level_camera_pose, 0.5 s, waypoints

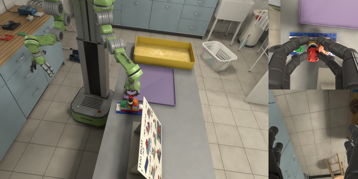R -608 937 1047, 0 100 0, 97 0 -24, 126, tips 18 -74 147, 18 74 147, -18 74 147, -18 -74 147. L 54 886 838, 1 95 30, 100 1 -4, 13, tips 18 14 146, 18 -14 146, -18 -17 147, -18 17 147. Base. Camera 1044, 6 71 70, 100 -8 0
R348734512500600500597500476126t500500500i500500500m500500500r500500500 L513721460501595530600501496013t500500500i500500500m500500500r500500500 B500500500

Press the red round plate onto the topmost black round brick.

L513726459500592539600501496013m500524489r500477490
